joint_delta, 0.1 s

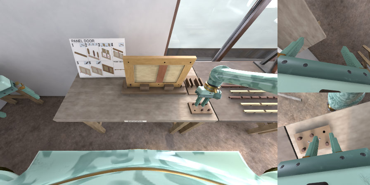R joints 84 59 -110 85 125 -89 51, 401 -387 82, -31 8 -95, 4 100 7, 32. L joints 109 102 -101 119 127 -115 100, 302 496 263, 1 0 -100, -71 70 -1, 108. Torso joints 385. Base. Head 0 55. Camera 122 0 611, 57 0 -82, 0 -100 0

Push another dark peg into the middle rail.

R504455464394577407462500 L499500497499496504497500 T502 B500500500
